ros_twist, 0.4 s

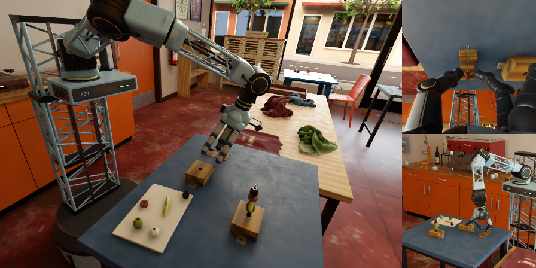R 770 148 60, -30 -10 -95, 18 -98 4, 23, tips 0 -25 176, 30 125 157, 0 22 178, -30 125 157. Camera 1098 -504 472, -49 74 -46, 82 57 6

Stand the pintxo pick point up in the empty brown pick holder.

twist: {linear: {x: 0.003, y: 0.001, z: -0.057}, angular: {x: 0.00, y: 0.00, z: 0.00}}
gripper: {position: 0.014}
thumb: {thumb_x: 0.000, thumb_y: 0.007, thumb_z: -0.003}
index: {index_x: 0.000, index_y: -0.003, index_z: 0.003}
middle: {middle_x: 0.000, middle_y: -0.013, middle_z: -0.002}
ring: {ring_x: 0.000, ring_y: -0.003, ring_z: 0.003}
